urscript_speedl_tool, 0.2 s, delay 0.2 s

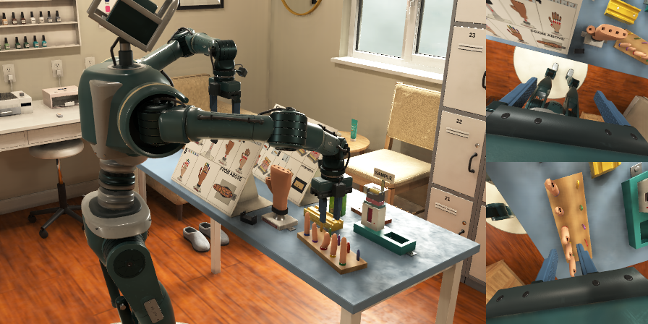R 255 679 1396, 0 100 -1, 91 0 42, 36. L -54 450 1621, 0 100 0, 59 0 -81, 110. Base. Camera 806, 0 35 94, 100 -1 0

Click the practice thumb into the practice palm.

speedl(in_tool([0.008, -0.007, 0.118, 0.00, 0.00, 0.00]), a=5) # right
rq_move(171) # right
speedl(in_tool([0.000, 0.000, 0.000, 0.00, 0.00, 0.00]), a=5) # left
rq_move(1) # left
set_base([0.000, 0.000, 0.00])
